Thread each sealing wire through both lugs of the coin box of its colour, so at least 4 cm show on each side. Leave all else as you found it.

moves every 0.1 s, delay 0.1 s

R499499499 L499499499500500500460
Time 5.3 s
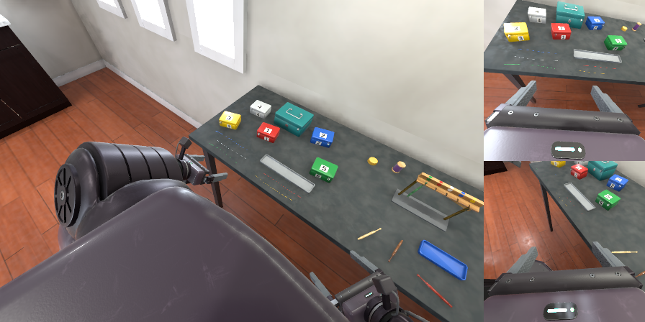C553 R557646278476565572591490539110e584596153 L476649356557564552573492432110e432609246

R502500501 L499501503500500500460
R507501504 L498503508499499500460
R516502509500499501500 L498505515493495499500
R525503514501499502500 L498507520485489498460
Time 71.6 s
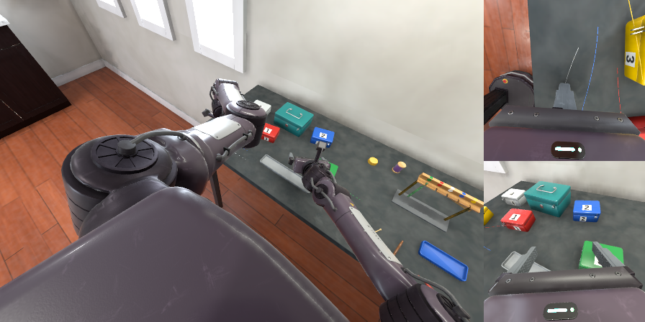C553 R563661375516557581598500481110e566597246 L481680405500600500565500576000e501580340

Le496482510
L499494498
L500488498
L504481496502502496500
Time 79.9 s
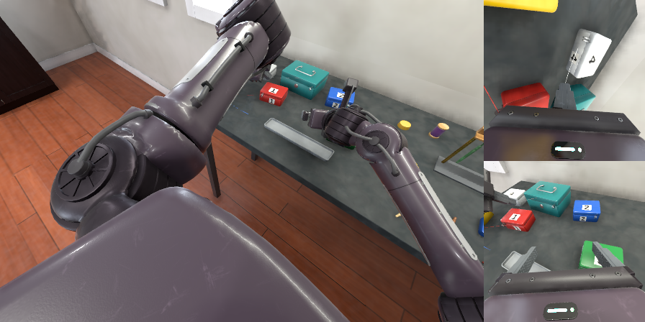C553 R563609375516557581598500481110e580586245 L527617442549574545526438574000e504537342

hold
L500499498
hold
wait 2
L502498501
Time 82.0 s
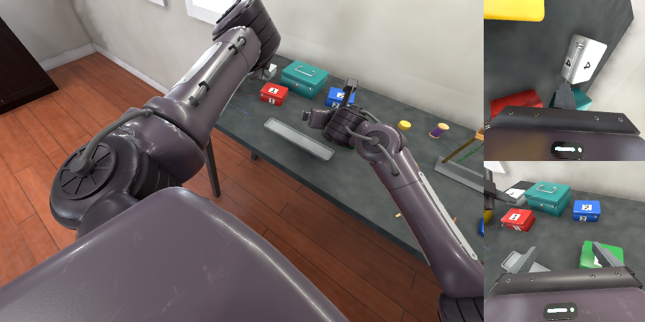C553 R563609375516557581598500481110e580586245 L527618447549574546525437574000e501539344

L497499500
L497498500
L496498500
L497498500
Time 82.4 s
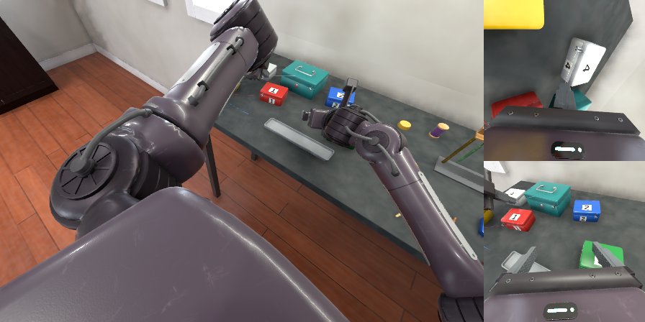C553 R563609375516557581598500481110e580586245 L526618448549574546525437574000e500540345

L498499499
L499498499
L499498499
hold
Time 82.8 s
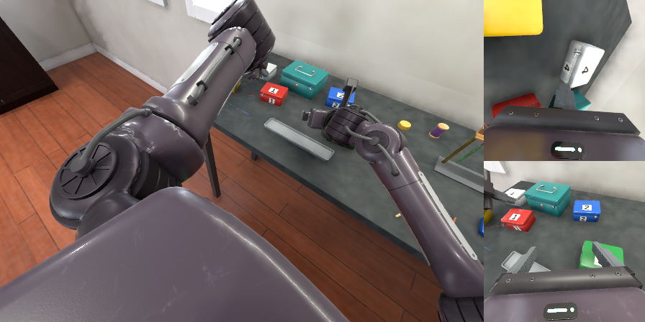C553 R563609375516557581598500481110e580586245 L525618448549574546525437573000e499540345

hold
hold
L497499500500501501500
L494500502501501501500
L490501505502502501500
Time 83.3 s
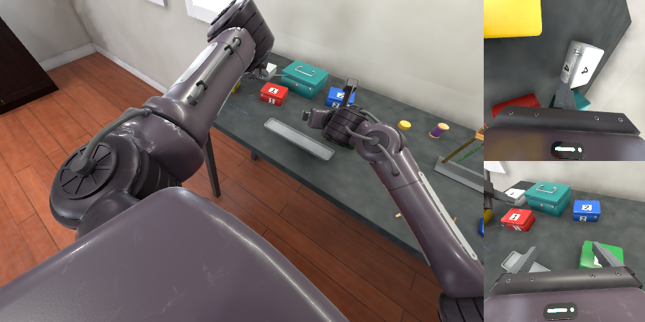C553 R563609375516557581598500481110e580586245 L524618449549574546526437573000e498541346

L488501507502503502500
L486501508502503502500
L486500509502503502500
L487500508502503501500
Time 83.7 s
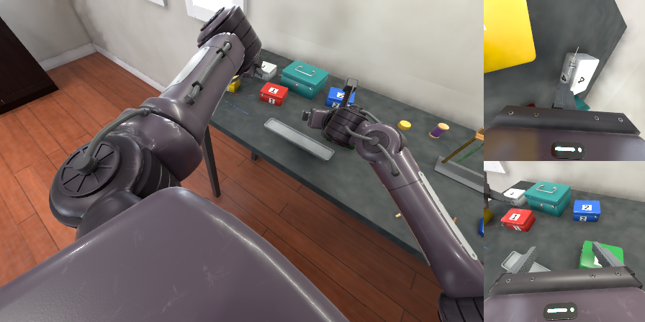C553 R563609375516557581598500481110e580586245 L520619452549574546530436571000e493544349

L489499506502503500500
L492499503502502501500
L495499500501502501510
L498499498500501500507
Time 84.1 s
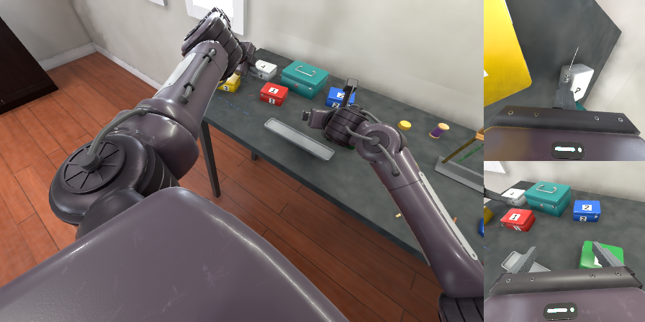C553 R563609375516557581598500481110e580586245 L515619457549574546534435567000e484549352

hold
hold
hold
hold
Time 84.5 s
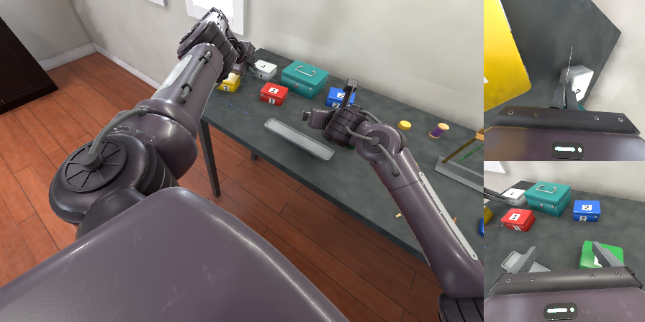C553 R563609375516557581598500481110e580586245 L514620457550574546535435568004e483550352

hold
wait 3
L501498495e503506498
Le504505499
L501499495
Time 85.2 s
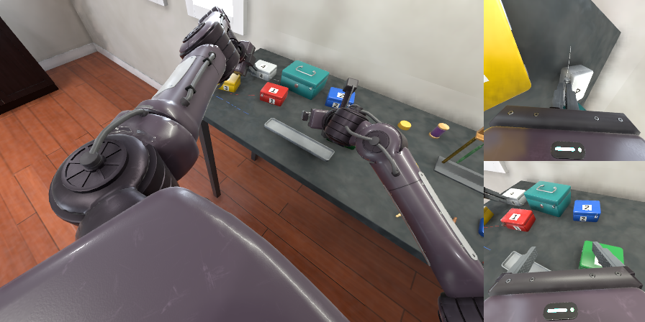C553 R563609375516557581598500481110e580586245 L515619457550574546535435567004e485550352

hold
hold
hold
hold
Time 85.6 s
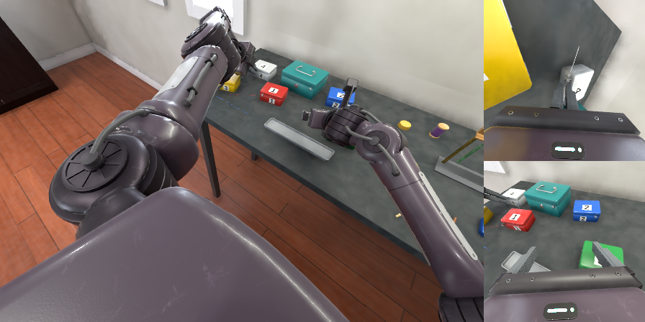C553 R563609375516557581598500481110e580586245 L515619457550574546535435568004e485550352

hold
hold
hold
hold
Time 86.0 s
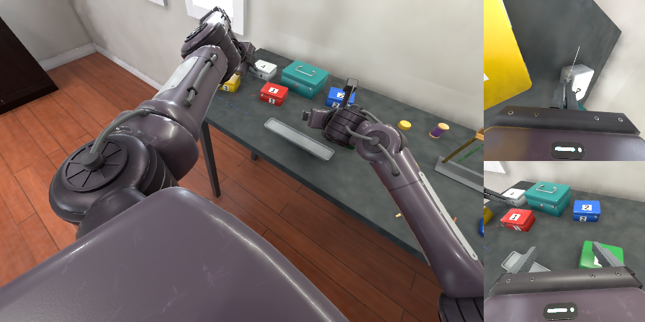C553 R563609375516557581598500481110e580586245 L515619457550574546535435568004e485550352

hold
hold
hold
hold
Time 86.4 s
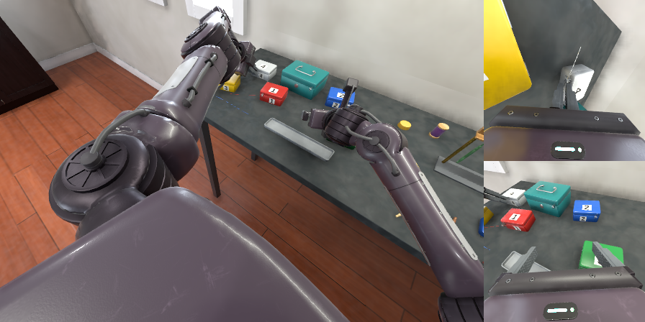C553 R563609375516557581598500481110e580586245 L515619457550574546535435568004e485550352

hold
L498496494
L495491492501500500506
L494484490
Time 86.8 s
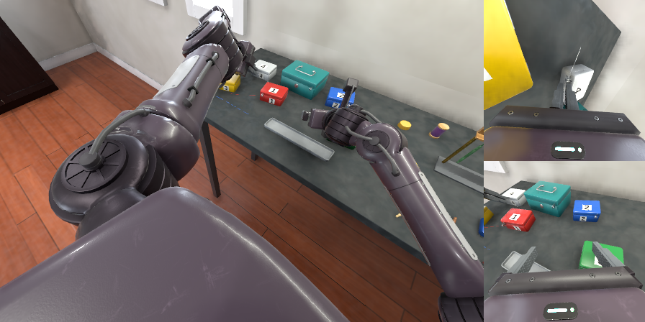C553 R563609375516557581598500481110e580586245 L514618455550573546535434567004e487548351

L492480489
L493479491
L495481493
L497486496
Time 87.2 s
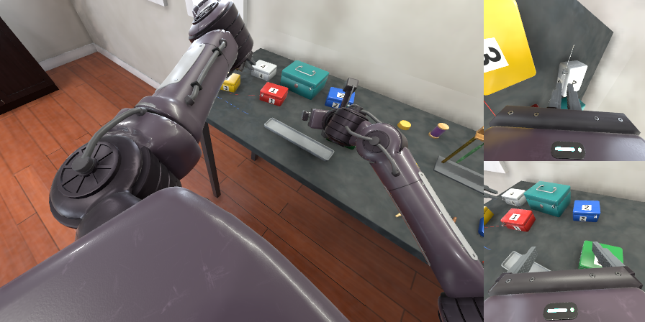C553 R563609375516557581598500481110e580586245 L511611453550573546535434567010e490542349

L499491497
hold
hold
hold
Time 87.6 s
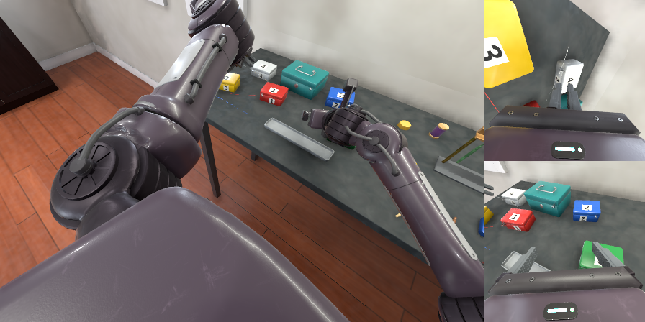C553 R563609375516557581598500481110e580586245 L511608453550573546535434567010e491540349

hold
hold
L500498499
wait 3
R500497499 L499497497
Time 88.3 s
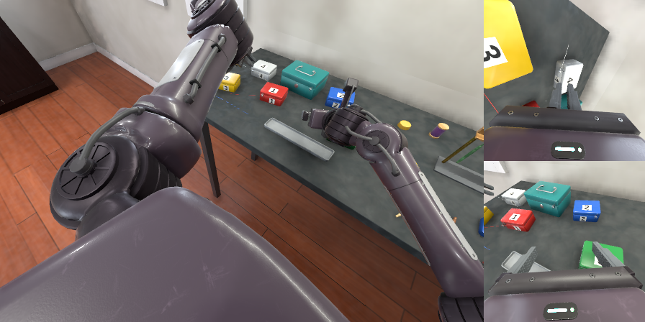C553 R563609375516557581598500481110e580586245 L511608453550573546535434567010e490540349

R500492499e497492503 L500492497e494497502
R500485498e497485503 L500485498e494490503
R499478498e498479502 L500477498500500500500e495485502
R499473498e498477503 L499473497e496482502
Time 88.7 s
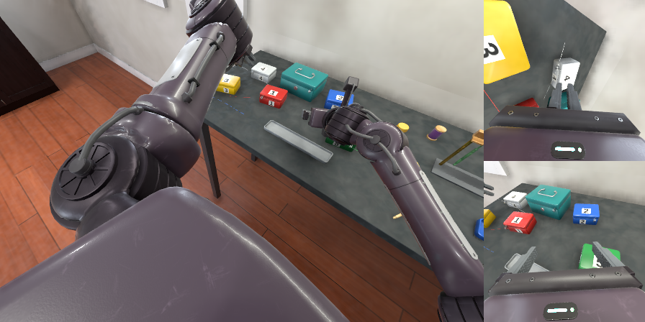C553 R563608375516557581598500481110e580587245 L511607453550573546535434567010e490540349

R500475498e498477503 L500475497e496483502
R500478498e498478503 L500477497e496484502
R501481498e498479502 L500480497e496485502
R500479498e498479502 L500479497e496484502
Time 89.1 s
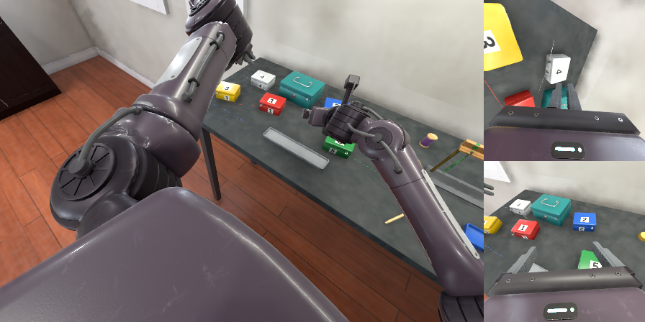C553 R563607375516557581598500481110e580586246 L511606453550574546535435567010e490539349

R500479498e498479503 L500479497e496485502
R500480498e498480503 L500480497e496487502
R500483498e497481503 L500482498e496488502
R500481499e497480502 L500481498e496486502
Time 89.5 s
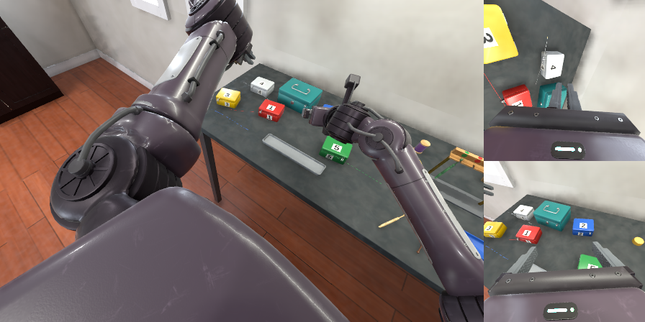C553 R563607375516557581598500481110e580586245 L511606453550574546535435567010e490539349

R499481498e497478502 L500481497e496485502
R499485498e498480502 L500485497e496488502
R500493498e498488502 L500492497
hold
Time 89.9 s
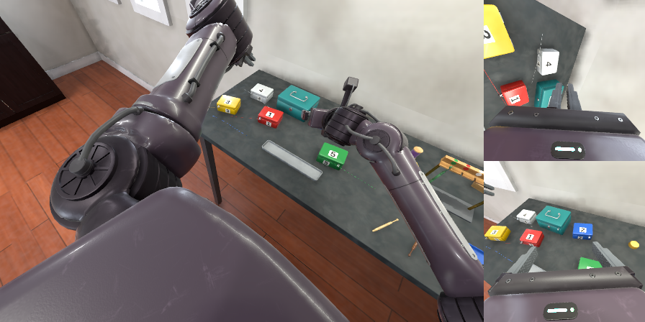C553 R563609375516557581598500481110e580586245 L511608453550574546535435567010e490540349

hold
hold
hold
hold
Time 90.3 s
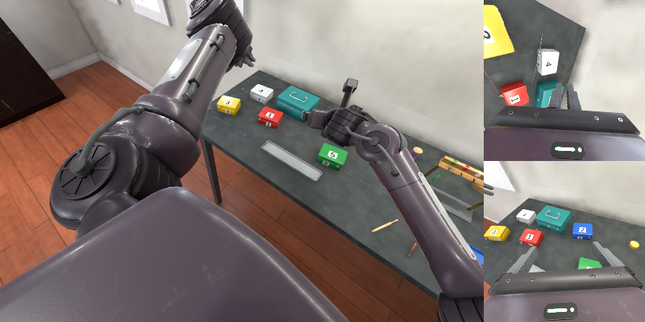C553 R563609375516557581598500481110e580586245 L511608453550574546535435567010e490539349

L499498497e500510501
Le504517501
Le505520501
Le505520500
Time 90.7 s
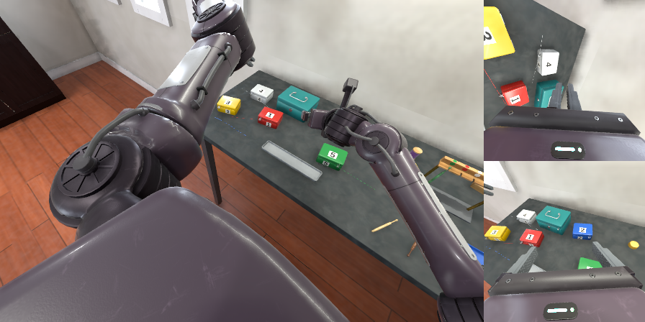C553 R563609375516557581598500481110e580586245 L511608453550574546535435567010e493544349

Le505520500
Le504519499
Le503519499
Le503520499
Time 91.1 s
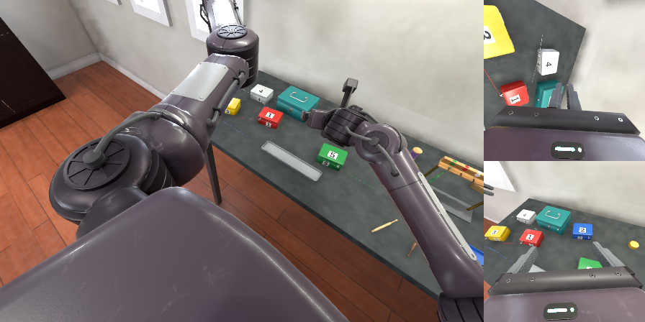C553 R563609375516557581598500481110e580586245 L510608453550574546535435567010e496552348

Le502520498
Le502523497
Le502523497
Le500523496
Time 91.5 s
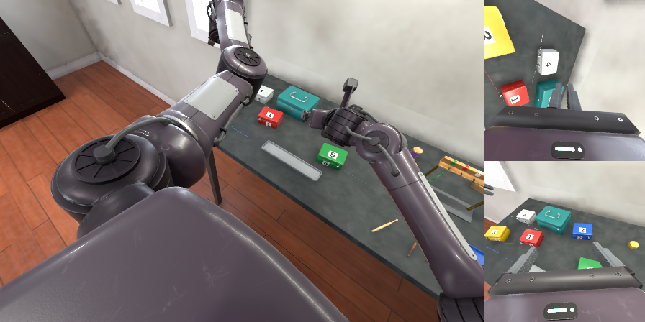C553 R563609375516557581598500481110e580586245 L511608453550574546535435567010e498559346

Le500518497
hold
hold
hold
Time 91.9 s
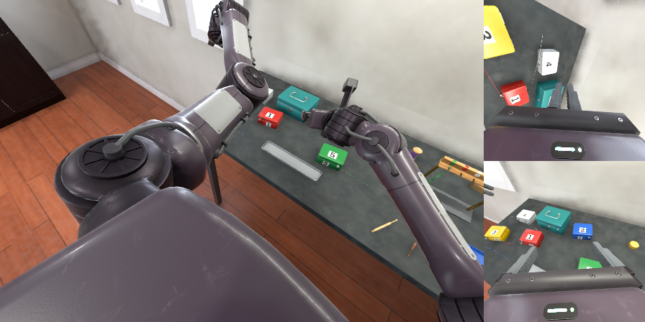C553 R563609375516557581598500481110e580586245 L510608453550574546535435567010e499566345

R501500498 L498502493501502502500
R502501498 L496506488502505504500e502503499
R503501498 L495508486505512509500e500501500
R504502499500499500500 L494508486508519515500e499505500
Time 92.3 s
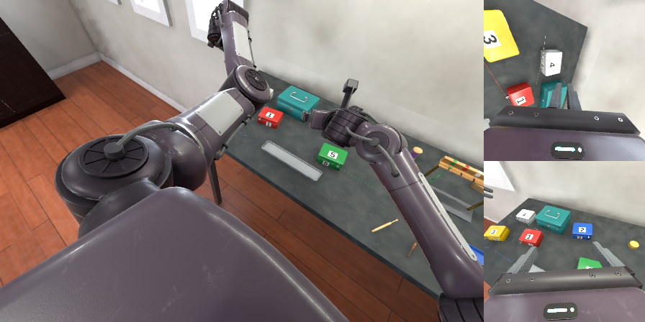C553 R564609375516557581598500481110e580586245 L509611449549575544545435561010e500568344

R505503499 L493510484510524519500
R506505499500499500500 L492512483510527520500
R507506499500499500500 L492512483510528519500e492525495
R509508499500498500500 L492512483509528519500e490527494
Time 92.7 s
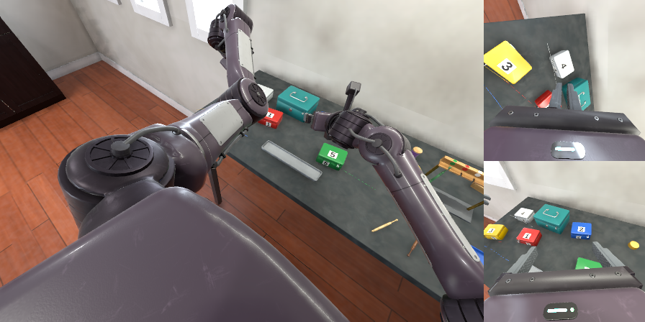C553 R566612375514557581599500483110e581586244 L506616443542582539580447526010e499577342

R511510499 L493512482508529518500e489526494
R512511499500498500500 L492511482508530517500
R513511499500498500500 L492512483507530517500
R513511500500498500500 L493512483507531517500
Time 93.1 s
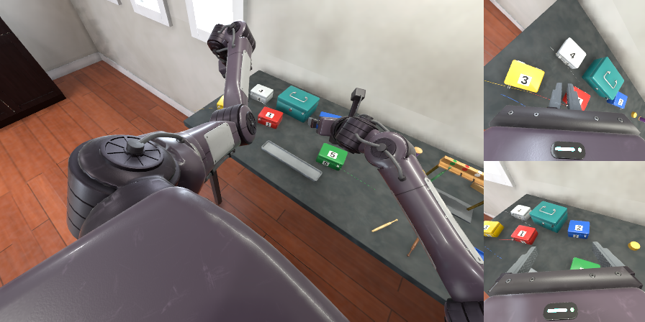C553 R571617376512558581599500485110e582587243 L503621437535588533594467486010e494586339

R513512500500497500500 L493511483506531515500
R513512499 L492511483505531515500
R514512499500498500500 L492512483504532514500
R513511499500498500500 L493512483504532514500
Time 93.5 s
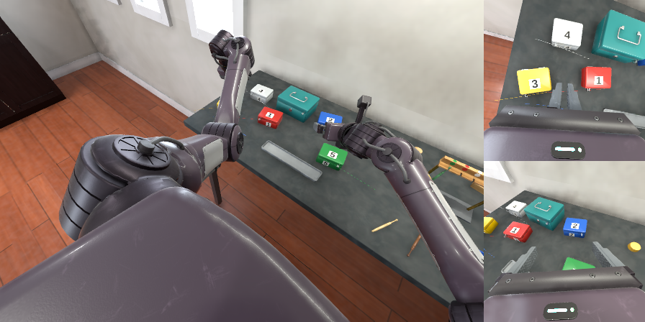C553 R577622376509558581599500489110e583586243 L500627431527593525581493441010e487596336

R513510500501498500500 L493511483503532513500
R512510499501498500500 L493511483502533512500
R511510499500498500500 L492511484502533512500
R509508499 L493512483501533511500
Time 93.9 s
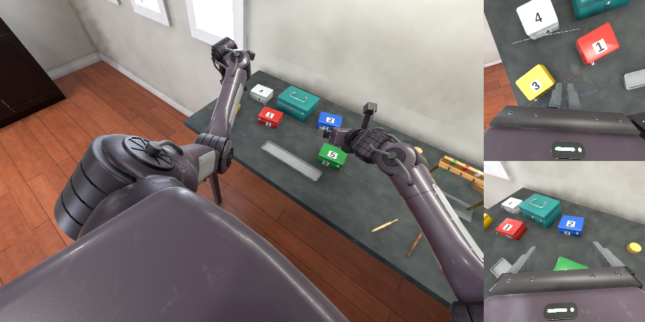C553 R583628377506557582600500492110e583586243 L497633423518597517536510407010e479604331

R508507499500499500500 L493512483500534510500
R507507499500498500500 L493512483499534510500
R507506498 L493512484498534509500
R506505498500499500500 L493513485498534508500
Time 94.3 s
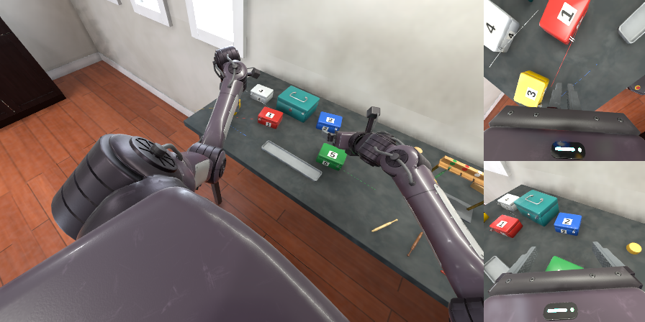C553 R586631377505558582600500494110e582585244 L494638417510599510490511401010e476608328

R505504499 L494513485498532507500
R504503499500499500500 L495513487497530507500
R503502498 L496512491497526505500
R502501498 L497511494497520503500
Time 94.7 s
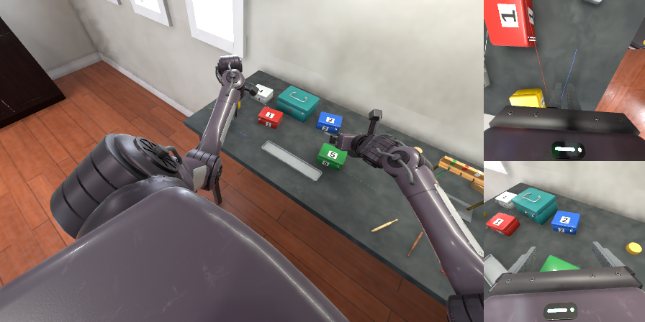C553 R588633378504558582600500496110e582585245 L492644412502600503444503417010e473611325

R502501498 L499509496498511502500
L500507498500504501500
R501499498 L500504498
hold
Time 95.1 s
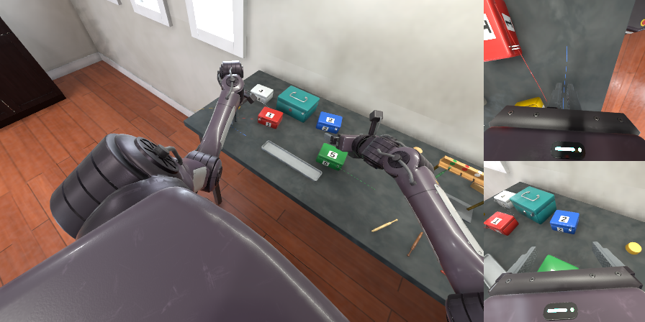C553 R589634378503558582600500496110e582585245 L491649411500600500432500426010e473611324

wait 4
L500499499
hold
L499498499
hold
L500498499
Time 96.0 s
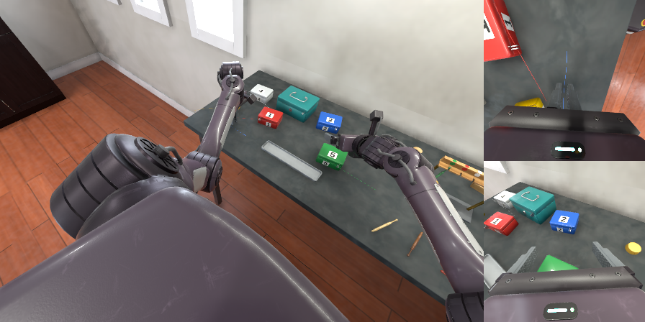C553 R589634378504558582600500496110e581585245 L491649411500600500433500426010e473611324

hold
L500501498
L500506498
L500512498
L500516498
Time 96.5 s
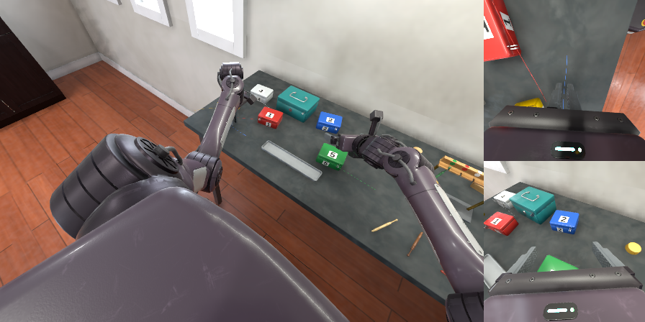C553 R589634378504558582600500496110e581585245 L491650411500600500433500426010e473611324

L499515497
L499510498
L500505498
L500501498
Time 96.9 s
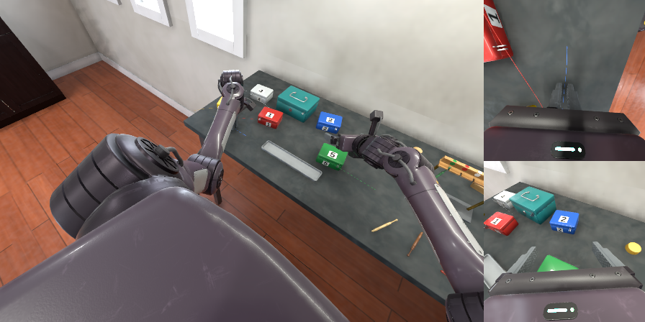C553 R589634378504558582600500496110e581585245 L491657411500600500433500426010e474612323

L500500498499500500497
hold
hold
hold
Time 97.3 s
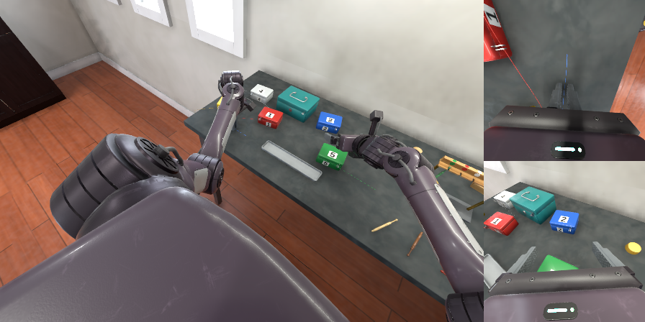C553 R589634378504558582600500496110e581585245 L491657411500600500433500426008e474612323

L500500498500499500497
hold
L499500498500500500500
hold
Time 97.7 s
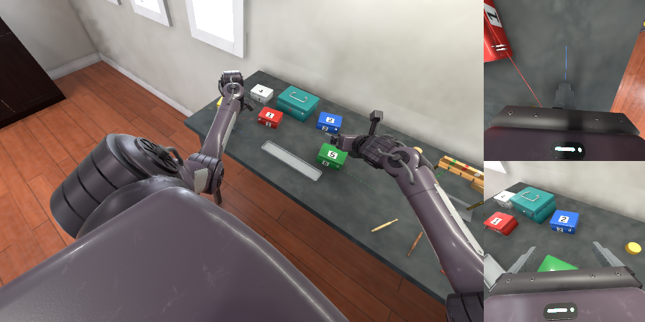C553 R589634378504558582600500496110e581585245 L491657411500600500433500426000e474612323

hold
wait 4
L499494498e502500500
L500487498
L503477498503500497500
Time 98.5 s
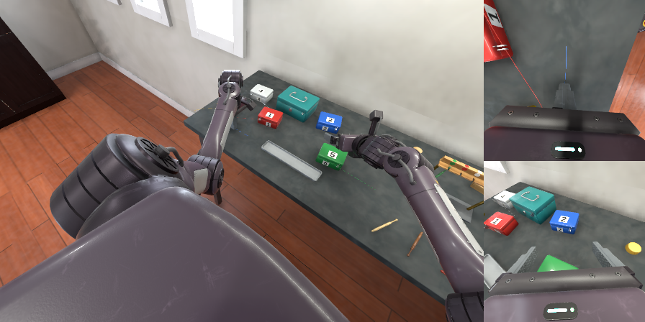C553 R589634378504558581600500496110e581585245 L491656411500600500433500426000e474612323

L508470497505501495500
R500499497 L517470495507501493500
L525473495507501492500
L530479495507502493500
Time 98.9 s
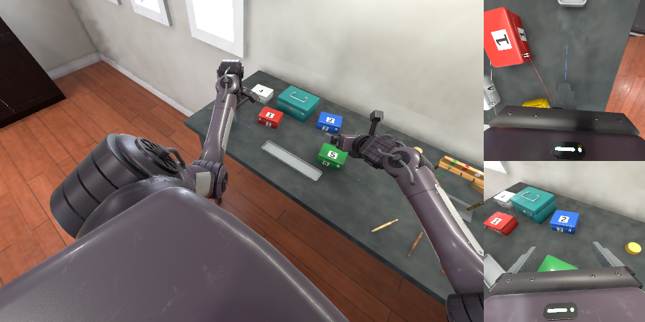C553 R589634378504558582600500496110e582585245 L498643410510599509433513427000e479614319

L532484495507502493500
L533488494507501493500
L533491494507501493500
L533494494507501493500
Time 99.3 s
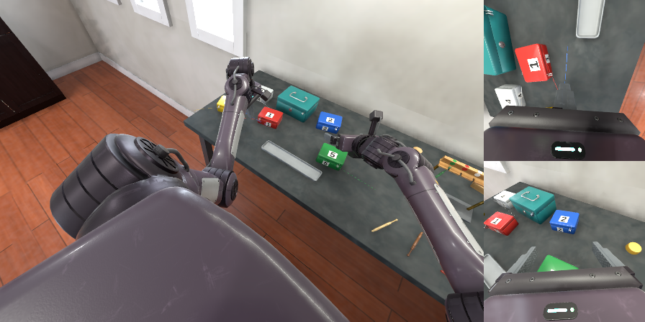C553 R589634378504558581600500496110e581585245 L511638408519597518433526430000e483615315

L532497494507501493500
L532499494506501494500
L532499494506501494500
L532499494507501494500
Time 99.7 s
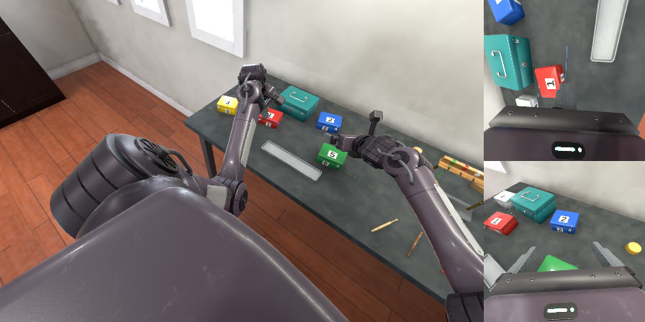C553 R589634378504558582600500496110e581585245 L527637406530591527436540435000e491617308

L532499494507501493500
L533499494507501493500
L533499494507501494500
L533501494507501494500e507501489
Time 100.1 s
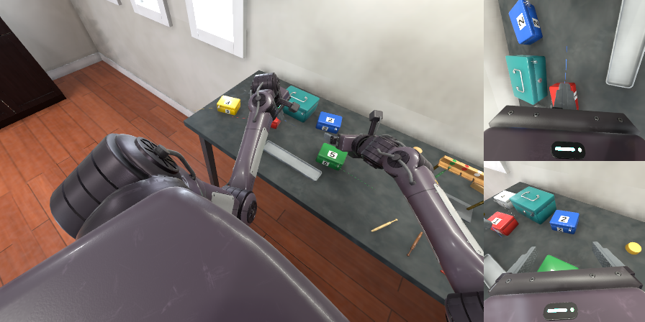C553 R589634378504558582600500496110e581585245 L541637404539585536439553441000e495618301

L533502494507501493500e506501489
L532503494507501493500e507500489
L531503494507501494500
L528504494506500495500
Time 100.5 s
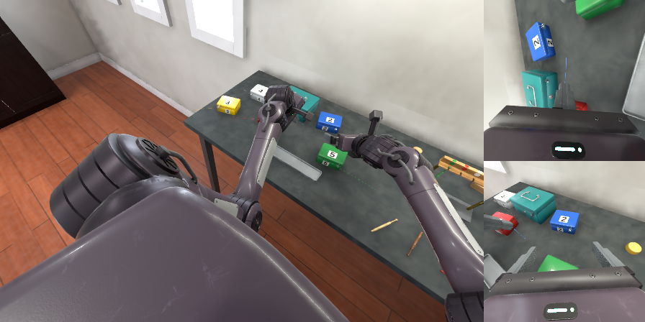C553 R589634378504558582600500496110e581585245 L554639403546578543443563447000e497618297

L524504495504500496500
L516503497
L510502497501500499500
hold
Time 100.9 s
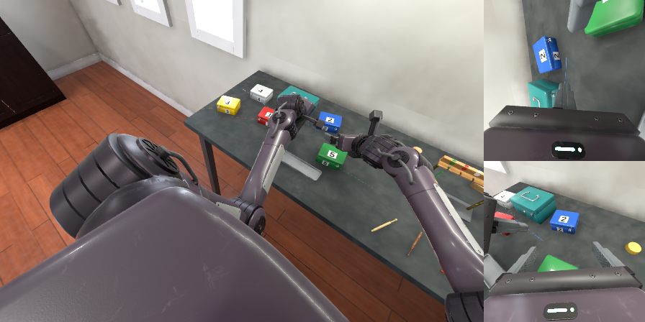C553 R589634378504558582600500496110e581585245 L563641401550573546446568450000e499618294

L501499498
hold
hold
R501499495 L502499499500499500500
R501499491 L504499500500496501500
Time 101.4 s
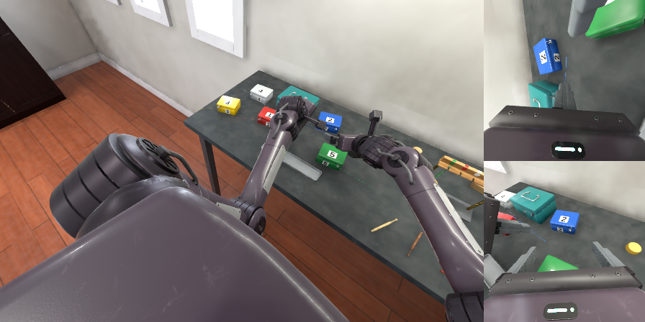C553 R589634378504558582600500496110e581585245 L564641401550573547447568450000e499618294

R502499484 L507500502500492502500
R502499479 L510502503501489502500
R504499473 L512502504501486502500
R505499468 L513502505501484503500
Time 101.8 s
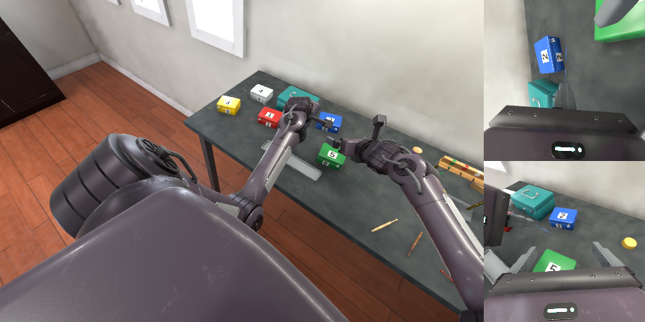C553 R590634371504558582600500496110e588589236 L568642403541574553452567443000e498617299

R505500467e514512470 L513504506502484503500
R505499469 L512505505502484502500
R503499473 L508505504502486502500
R503499476 L506504504502489502500
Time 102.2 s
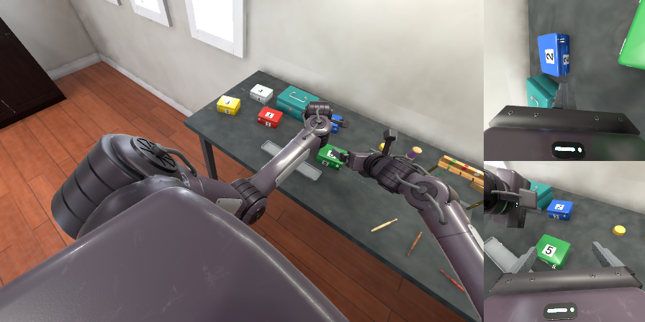C553 R592634358504558582600500496110e594593223 L573644406525574562465567435000e502612307

R502499481 L503506503502493501500
R501500485 L502506501501496500500
R501500489 L501506500
R501499493 L502504500
